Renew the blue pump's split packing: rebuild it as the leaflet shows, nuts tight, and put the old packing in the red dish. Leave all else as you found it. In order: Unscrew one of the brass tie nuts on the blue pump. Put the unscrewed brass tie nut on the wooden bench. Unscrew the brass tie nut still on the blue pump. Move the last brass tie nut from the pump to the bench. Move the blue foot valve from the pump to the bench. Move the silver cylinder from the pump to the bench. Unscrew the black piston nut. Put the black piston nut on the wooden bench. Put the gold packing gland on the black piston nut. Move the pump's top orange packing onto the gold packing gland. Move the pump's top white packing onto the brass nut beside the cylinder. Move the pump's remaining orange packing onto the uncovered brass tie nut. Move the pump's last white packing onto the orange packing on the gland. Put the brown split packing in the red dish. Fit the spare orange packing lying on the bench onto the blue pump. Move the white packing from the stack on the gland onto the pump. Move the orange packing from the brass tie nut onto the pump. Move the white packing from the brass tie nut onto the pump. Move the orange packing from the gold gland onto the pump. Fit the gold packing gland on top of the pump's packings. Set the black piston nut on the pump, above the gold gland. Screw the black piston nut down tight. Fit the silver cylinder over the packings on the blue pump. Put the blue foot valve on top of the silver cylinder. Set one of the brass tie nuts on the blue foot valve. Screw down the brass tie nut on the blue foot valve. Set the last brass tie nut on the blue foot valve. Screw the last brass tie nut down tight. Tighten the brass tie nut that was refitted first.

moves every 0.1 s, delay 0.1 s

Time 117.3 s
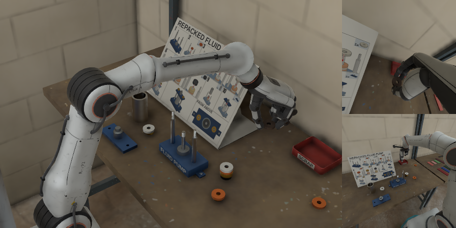C538 R579743552501600501598499519031t521539677i534590678m509591677r486561580l469559572e461667483

R547512500500519498500
R548514500500519499500
R545517500499519499500
R541521499499518499500
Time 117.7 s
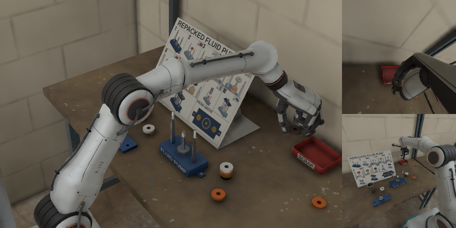C538 R600748552501600501599499490031t521539677i534590678m509591677r486561580l469559572e478679494

R534524500500517498500
R523527500500515498500
R513527501499511499500
R505520501499507499500
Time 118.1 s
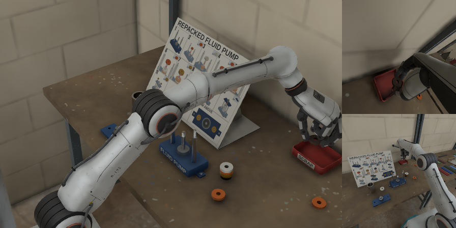C538 R615758551502600500593498464031t521539677i534590678m509591677r486561580l469559572e493697503

R501511500500504499500
R499505499
hold
hold
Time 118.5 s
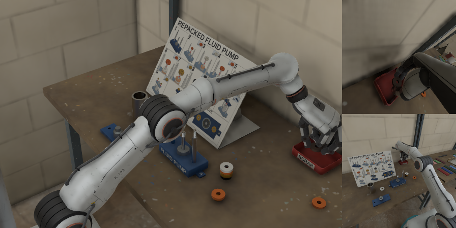C538 R617765552503600499590497457031t521539677i534590678m509591677r486561580l469559572e495701505

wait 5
R499499499
Rm499496499
hold
hold
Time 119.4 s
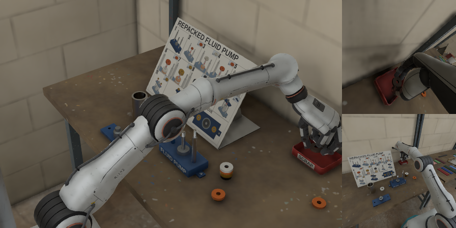C538 R616765552503600499591497458031t521539677i534590678m509591678r486561580l469559572e495701505

hold
R501500500
R501501500
R501503500
R500504499
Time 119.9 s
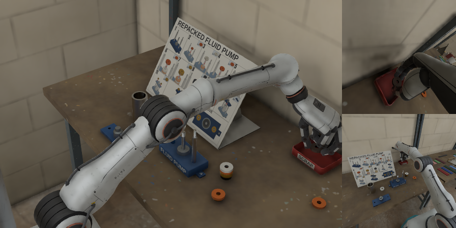C538 R617765552503600499591497458031t521539677i534590678m508591678r486561580l469559572e496702506

R499505499
R499504499
R499504499
R499505499
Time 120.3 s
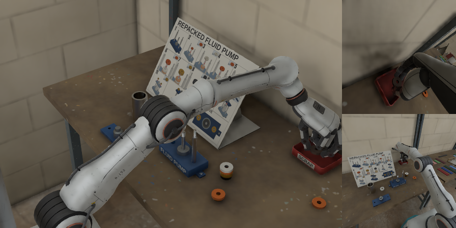C538 R617768552503600499591497458031t521539677i534590678m508591678r486561580l469559572e496702506

R500504499
R500503499
R499504499
R499505499
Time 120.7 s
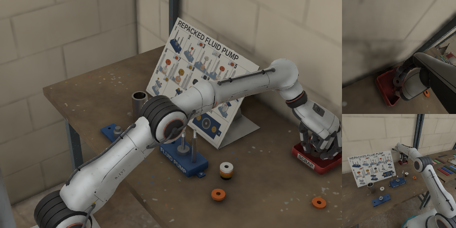C538 R617770552503600499591497458031t521539677i534590678m508591678r486561580l469559572e496702506

R499504500
R499504499
R500504499
R500504499
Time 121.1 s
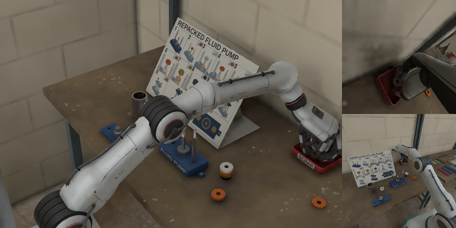C538 R617772552503600499591497458031t521539677i534590678m508591678r486561580l469559572e496702506

R499499499
hold
hold
hold
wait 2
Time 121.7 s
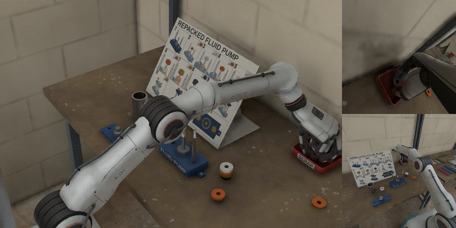C538 R617773552503600499591497458031t521539677i534590678m508592678r486561580l469559572e496702506

Rt501509498m500497499
Rt501503500i500498500m500499500
Rt500499500i500501500m500501500
Rt500499500i500501500m500501500
Rt500498500i500502500m500502500
Rt500498500i500502500m500502500
Rt500496500i500503500m500503500
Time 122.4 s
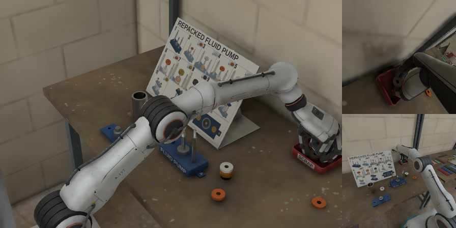C538 R617773552503600499591497458034t521537677i534592678m508593678r486561580l469559572e496702506

hold
Rt500497500
Rt500498500
hold
Rr501500500l499500500
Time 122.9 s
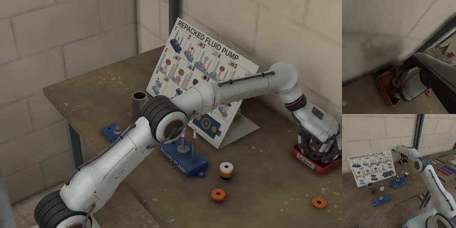C538 R617773552503600499591497458041t521533677i534595678m508596678r486561580l469559572e496702506

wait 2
R500497499r499500500l501500500
R500487499
R499476498t500502500i500502500m500501500r499498503l502498503
R496469492500497500500r500499505l501499505
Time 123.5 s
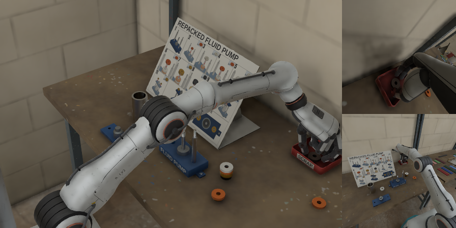C538 R617772552503600499591497458042t521533677i534595678m508596678r486561580l468559572e496702506

R493470484500493500500t500502500r500495507l500499506
R491480474500489500500r500498508l500499503
R488494469500485501500t500501500r500499507l501497505
R488502467500484500500r500501505
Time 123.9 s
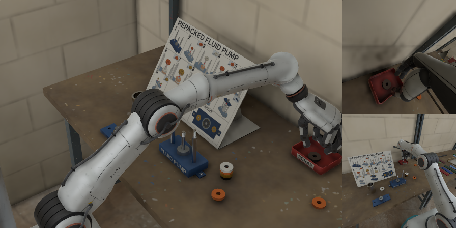C538 R615759546503600499594497467041t521535677i534597678m509597678r486557588l469557579e491692500

R489503470501486500500r500500503l501499504
R491501480501491500500
R496500492l501500502
R499499499
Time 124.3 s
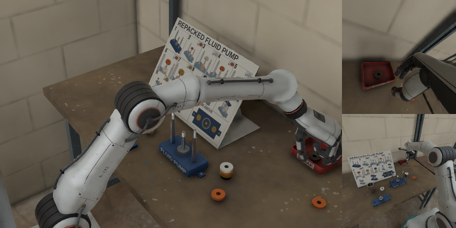C538 R610761534503600500599497487040t521536677i534597678m508597678r486557593l470555583e482680489

hold
hold
Rt500497501i499505501m500498499
Rt500485502i497519503m499482487
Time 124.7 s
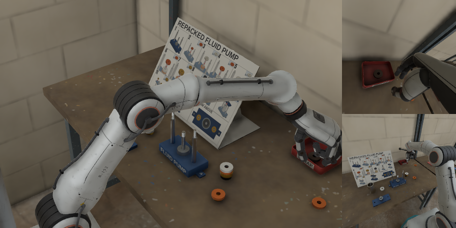C538 R610761534503600500599497487041t521535677i534597678m508597678r486557594l470555584e482680489

Rt500467502i496536502m499466461
Rt501462499i490540497m500471444
Rt500466496i492529495m502487449
Ri493514496m501498476
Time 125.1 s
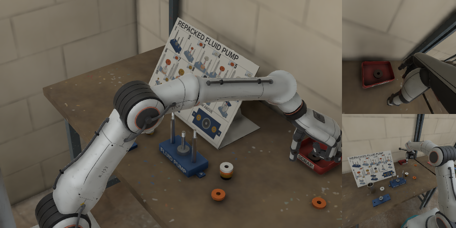C538 R610761534503600500599497487082t521498678i526640679m508561625r486557594l470555584e482680489

Rm501499491
Rm500501495
R499499499500499500500t501501500i500499500m500501495
R499499494500494500500t501506502i500494502
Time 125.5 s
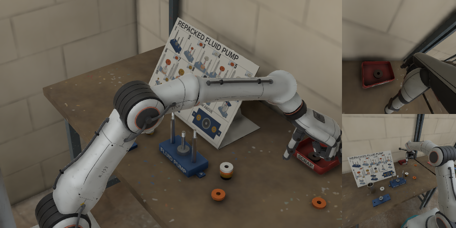C538 R610761534503600500599497487099t521484675i522648676m509562607r486557594l470555584e482680489

R499499487500487500500t500511501i500490501
R499499482500483500500t500515501i500490500
R499498481501481500500i500490500
R499499482501481500500t500510500i500490500
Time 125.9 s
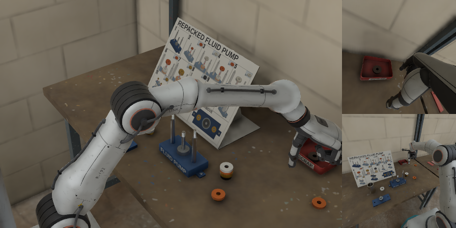C538 R610761528503600499600497508077t522499677i522634678m509562606r486557594l470555584e481677485

R499499482501482500500t500511500i500489500
R499499482501482500500t500511500i500490500
R499499482501482500500t500510500i500490500
R499499481501481500500t500509500i500489496
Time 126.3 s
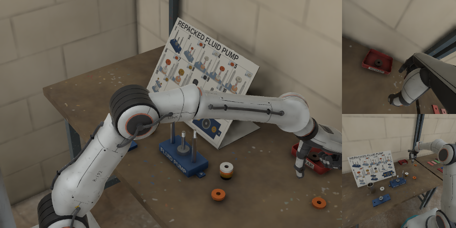C538 R609761522503600500595497532060t522511677i522622678m509562606r486557594l470555584e480676478

R499499482501482500500t500509496i500489490
R498499482501482501500t500509491i501489482
R498499482500482501500t501510483i500496490
R499500482500482500500i501497491
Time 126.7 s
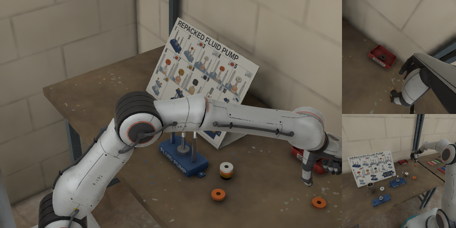C538 R609761513502600501580497560036t522525670i523603663m509562606r486557594l470555584e483677473

R499502483501482501500t500503491i501498494
R499505484501482501500t501505494i501495495
R499508485500482501500t502501496i500499499
R499512488500482501500t503500498
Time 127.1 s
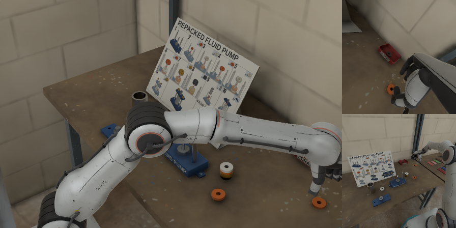C538 R609762506502600502560497580027t523533656i523600656m509562606r486557594l470555584e489681469

R499515492500481501500t501498500
R499514495500485501500t498500500i500501500
R498511498500489501500
R498507500501493500500
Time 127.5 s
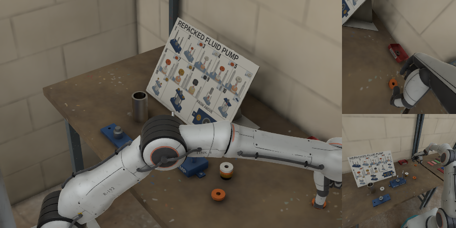C538 R609768503501600502538498592029t524531655i523601657m509562606r486557594l470555584e497688467

R499503500
hold
hold
hold
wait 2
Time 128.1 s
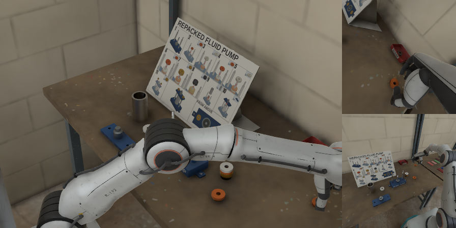C538 R608770503501600503534497594029t523532655i523601657m509562606r486557594l470555584e499690466

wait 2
R500509501
R501519501
R500522501
R499516500
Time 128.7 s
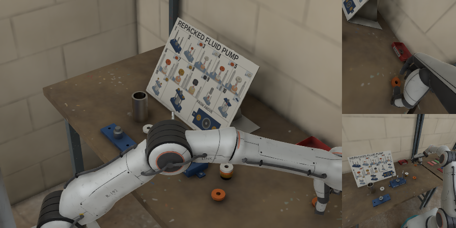C538 R609776503501600503534497594029t523532655i523601657m509562606r486557594l470555584e500691466

R499507500
hold
R499499500499500500500
hold
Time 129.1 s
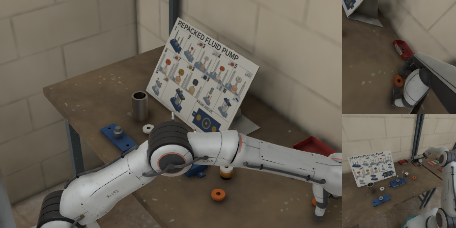C538 R609779503501600503534497594029t523532655i523601657m509562606r486557594l470555584e501692466

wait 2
R499499500
R499501500
R499502500
R499502500
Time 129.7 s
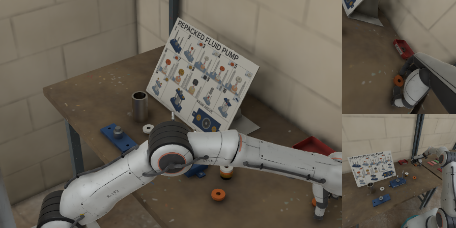C538 R609779503501600502534498594029t523532655i523601657m509562606r486557594l470555584e501693467

R499502500
R499504500
R499499500
Rt501500500
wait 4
Rt500508500i500495500
hold
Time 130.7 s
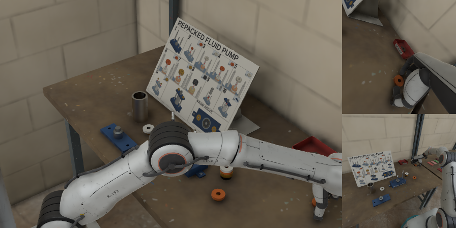C538 R609780503501600502534498594029t524532655i523601656m509562606r486557594l470555584e501693467

R499500500i500495500
Ri501495500
Ri501495500
Rt500499499i500498499m500500499
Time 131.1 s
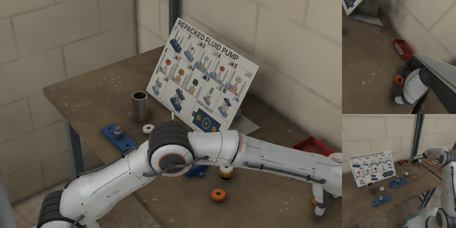C538 R609780503501600502534498594019t524539655i524596657m509562605r486557594l470555584e501693467

R499501499t501504498i501496498m500500496r500500496l500501497
Rt501508497i501493497m500500495l501500496
Rm500500495r500500496l501501496
Rt501509498i501491498m500500495r500500496l501501496
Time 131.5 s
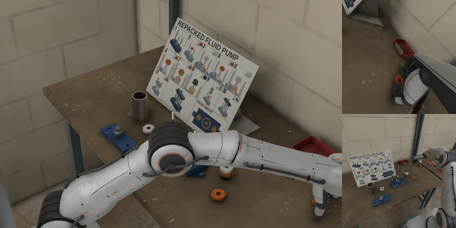C538 R609780503501600502534498594018t524539654i525594656m509562603r486557591l470556582e501693467

Ri501491497m500500496r500500496
R499500500m500500496r500501496l500501497
Rm500500496r500501496l500501497
Rm500500496r500501496l500501497
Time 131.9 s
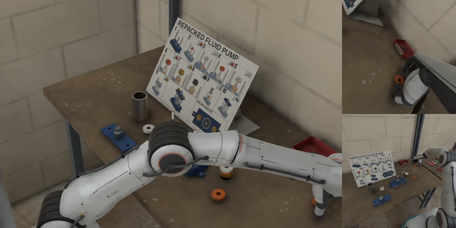C538 R609780503501600502534498594017t524540654i524594656m509562596r486557586l470557577e501693467

Rm500500496r499501496l500501497
hold
Rm500502498r499502498l500501498
R499498500
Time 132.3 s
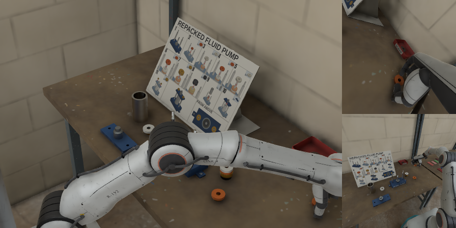C538 R609780503501600502534498594017t525540654i524594656m509562591r486558581l469558573e501693467

R499496500
R498490501m500500499r500502499
R495479502
R487470506
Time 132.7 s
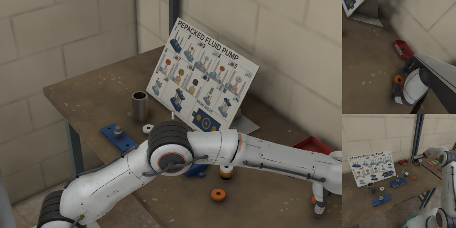C538 R609777503501600502534498594017t525540654i524594656m509564589r486561580l469559572e501692467

R474468512
R463471517
R458476520
R456480521
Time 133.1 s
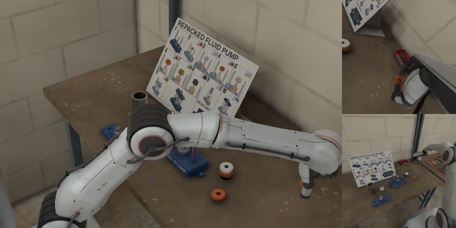C538 R597764509502600502534497594017t525540654i524594656m509564589r486561579l469559572e490682468

R454481522
R454481522
R455481521
R455481521
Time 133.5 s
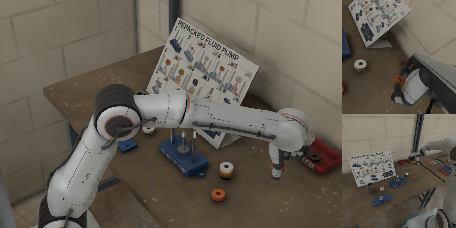C538 R577757520502600502535498594017t525540654i524594656m509564589r486561579l469559572e472670470

R455481521
R454481522
R456481521
R456481521
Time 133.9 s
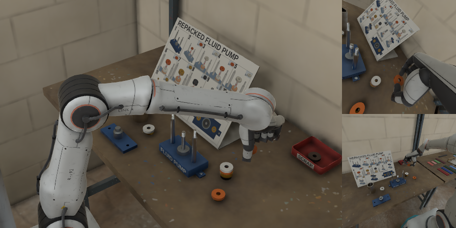C538 R558749529502600502535498594017t525540654i524594656m509564589r486561579l469559572e454664470

R455481521
R455481521
R454481521
R455483521
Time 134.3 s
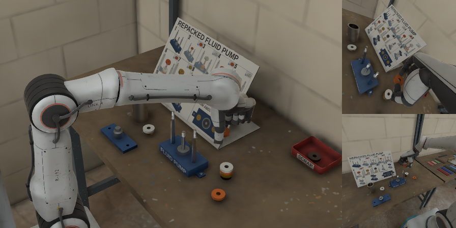C538 R538741539502600502535498594017t525540654i524594656m509564589r486561579l469559572e438661467

R455488521
R456496521
R460506519501500501500
R469516514
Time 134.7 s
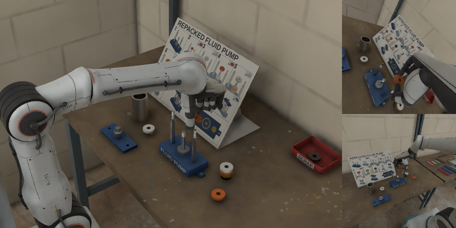C538 R518737549502600502535498594017t525540654i524594656m509564589r486561579l469559572e426661460

R483524507
R496524502
R500518500
R501510499
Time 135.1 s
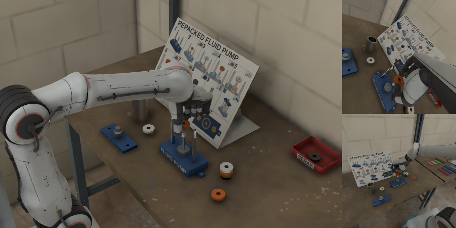C538 R512747553501600502535498594017t525540654i524594656m509564589r486561579l469559572e424662458

hold
R500501499
hold
hold
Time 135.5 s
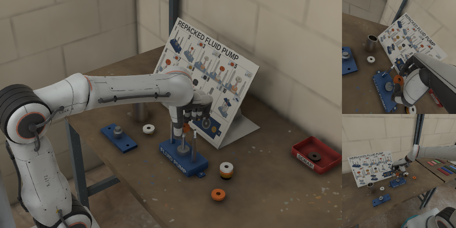C538 R512749553501600502535498594017t525540654i524594656m509564589r486561579l469559572e424662458

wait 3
R501500499
hold
Rt499509497i502490497
hold
hold
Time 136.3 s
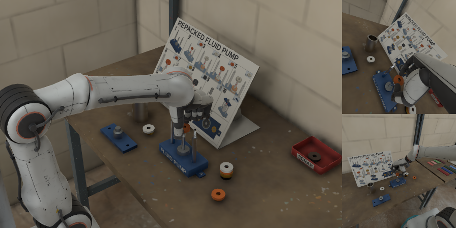C538 R512749553501600502535497594017t525540654i524594656m509564589r486561579l469559572e424662458

hold
R500500498
R500501498
R500503498
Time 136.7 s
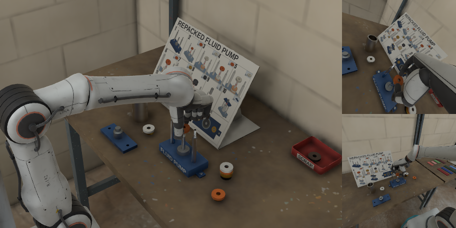C538 R512749552501600502535497594016t523541654i525592657m509564589r486561579l469559572e424662458

R500504499t501510497i501490496
R500504499
R499504499
R499504499
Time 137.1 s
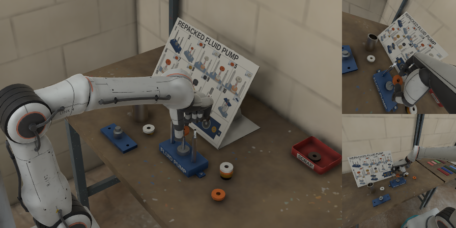C538 R512751552501600502535497594016t523540655i524592656m509564589r486561579l469559572e424662459

R500499499
hold
R500499500
hold
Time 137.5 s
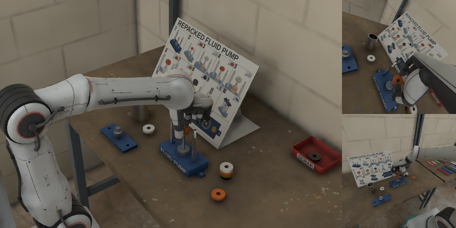C538 R512751552501600502535497594016t523540655i524592656m509564589r486561579l469559572e424662458

hold
Rt502510496
hold
R500498499
R500497499
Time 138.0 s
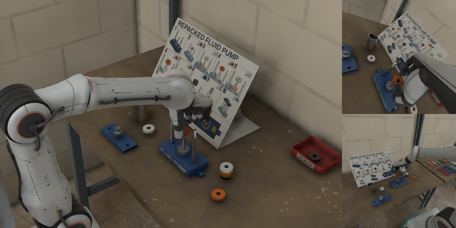C538 R512751552501600502535497594016t523540655i524592656m509564589r486561579l469559572e424662458

hold
R501499500
hold
R501499499
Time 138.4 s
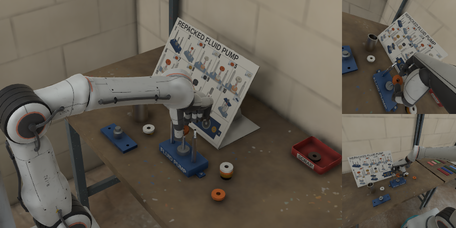C538 R512750552501600502535497594016t524540655i524592656m509564589r486561579l469559572e424662458

hold
hold
hold
R500501500
R500503500
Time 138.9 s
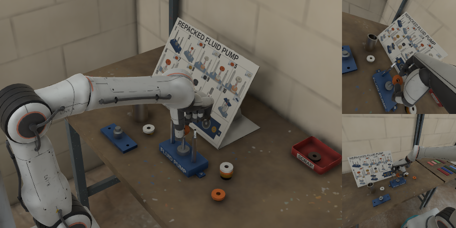C538 R513750552501600502535497594016t524540655i524592656m509564589r486561579l469559572e425662459

R500504499
R500503499
R500503499
R500504499
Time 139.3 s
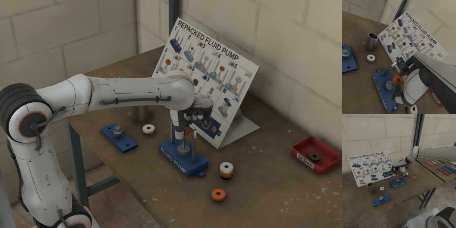C538 R513752552501600502535498594016t524540655i524592656m509564589r486561579l469559572e425661459

R499504499
R499504499t502510496i501491497
R499504499
R499498499
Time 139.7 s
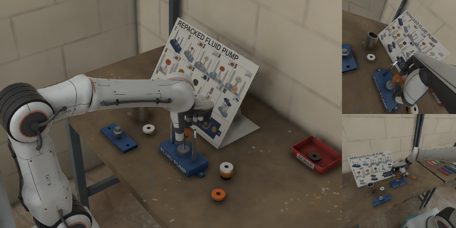C538 R513753552501600502535497594016t524541655i524592657m509564589r486561579l469559572e425661459

hold
hold
hold
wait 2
R499500499
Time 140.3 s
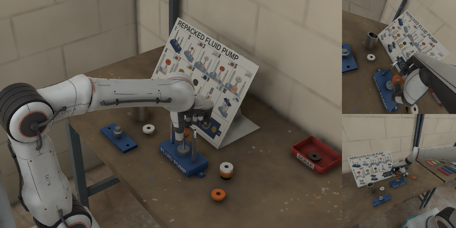C538 R513753552501600502535497594016t524541655i524592657m509564589r486561579l469559572e425661459

R499502499
R499503499
hold
R499501499
